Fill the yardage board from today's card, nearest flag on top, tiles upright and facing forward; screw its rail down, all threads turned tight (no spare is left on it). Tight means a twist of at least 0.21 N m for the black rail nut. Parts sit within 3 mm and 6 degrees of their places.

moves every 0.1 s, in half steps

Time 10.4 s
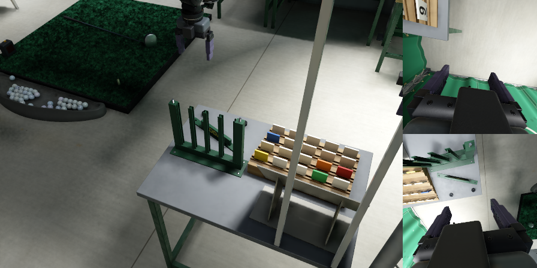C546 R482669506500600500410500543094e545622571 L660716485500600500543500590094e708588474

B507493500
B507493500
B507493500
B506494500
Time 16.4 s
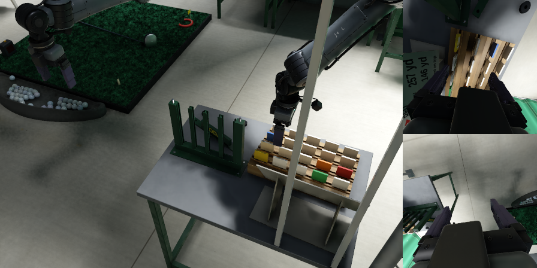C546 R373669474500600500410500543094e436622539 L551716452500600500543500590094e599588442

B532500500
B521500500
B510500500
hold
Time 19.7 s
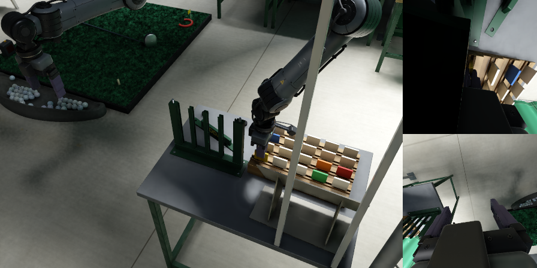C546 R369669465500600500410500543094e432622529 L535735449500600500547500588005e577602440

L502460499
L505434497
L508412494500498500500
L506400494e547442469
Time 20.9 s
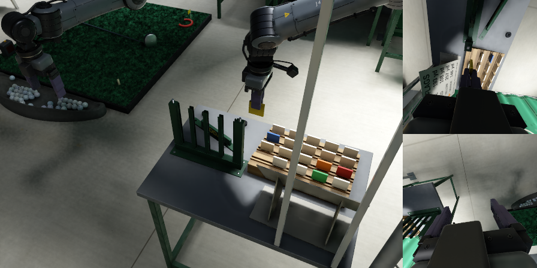C546 R369669465500600500410500543094e432622529 L527678451500600500544501590005e589576425

L410480527502498499500e398516484
L417522527502498499500e406534500
L434552520e426540511
L463554513
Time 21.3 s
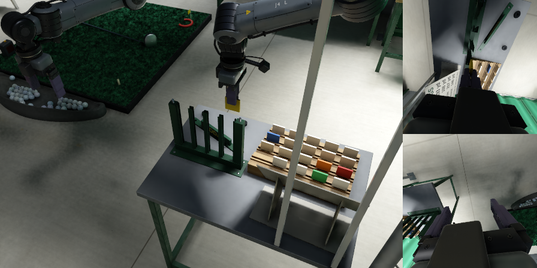C546 R369669465500600500410500543094e432623530 L509681456501600500543500590005e569583424

L484540506
L497522499
hold
hold
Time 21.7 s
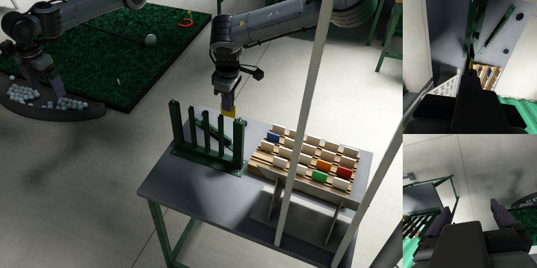C546 R369669465500600500410500543094e432623530 L507687457500600500543500590005e567586426

hold
L498504501500498500500
L498512501
L500526500
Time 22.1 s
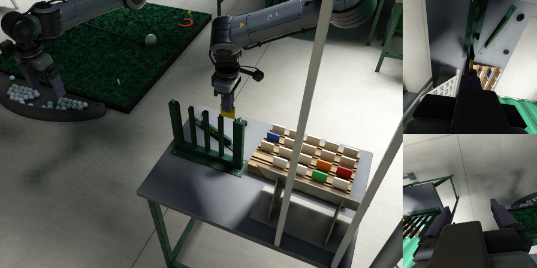C546 R369669465500600500410500543094e432623529 L507688457500600500542500591005e567586426

L500538500
L501556502
L498572501
L498584501e487534523
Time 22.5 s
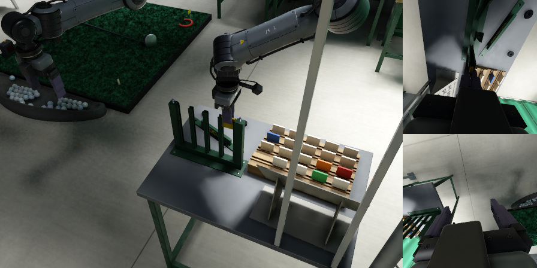C546 R369669465500600500410500543094e432623529 L507702457501600500542500591005e565592430

L498588501499500503527e483534526
L498572501e484528523
L498550501
L500526500
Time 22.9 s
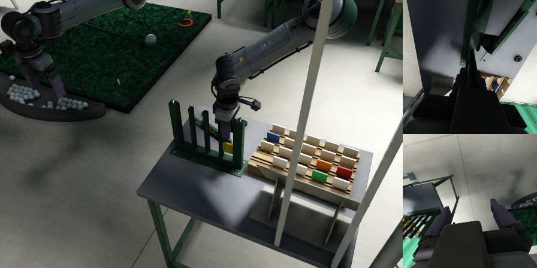C546 R369669465500600500410500543094e432622530 L507716457500600500542500591029e562598435

hold
hold
hold
hold
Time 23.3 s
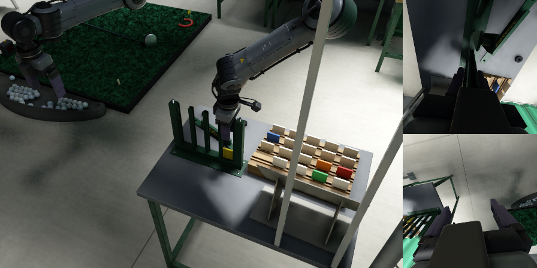C546 R369669465500600500410500543094e432622530 L507716457500600500542500591032e562598435

hold
hold
L500466500
L498432501
L498408497
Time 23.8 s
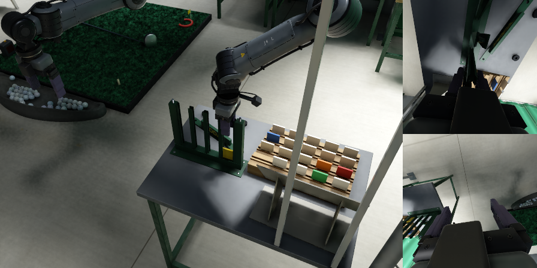C546 R369669465500600500410500543094e432622530 L507709457500600500542500591032e564596432

L504398499e521454467
L531402496e538450467
L559418492e563450475
L584444492502502499500
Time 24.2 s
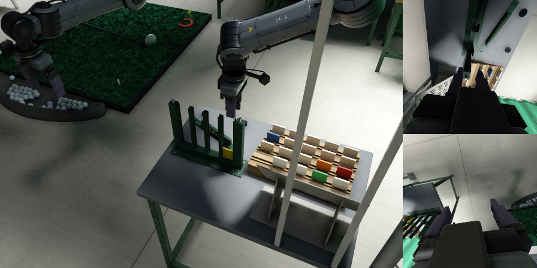C546 R369669465500600500410500543094e432622529 L514688456500600499542501591032e573585426

L597470490
L603500492
L603524492
L597542490500502500500
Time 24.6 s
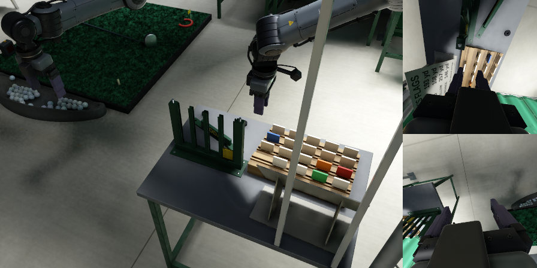C546 R369669465500600500410500543094e432622529 L535687454500600500543500590032e595579428

L594552490e572486529
L592558489e557490527
L587560490
L587562493500502500500
